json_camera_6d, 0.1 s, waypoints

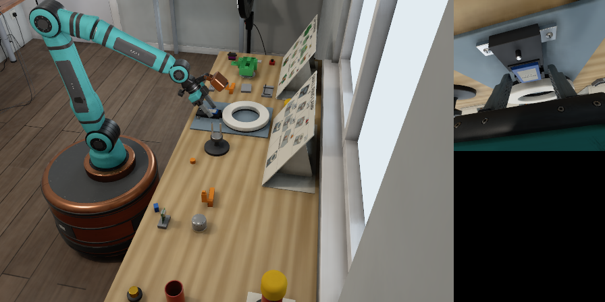R -68 -184 1735, 58 69 44, 20 -64 74, 61. Camera 1029, 0 -76 -65
{"arm": {"position": [-0.068, -0.184, 1.735], "rotation": [-0.793, 0.343, 0.504, 0.197, -0.638, 0.744], "gripper": 0.061}}

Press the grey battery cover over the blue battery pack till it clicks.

{"arm": {"position": [-0.067, -0.198, 1.724], "rotation": [-0.789, 0.343, 0.510, 0.205, -0.637, 0.744], "gripper": 0.061}}
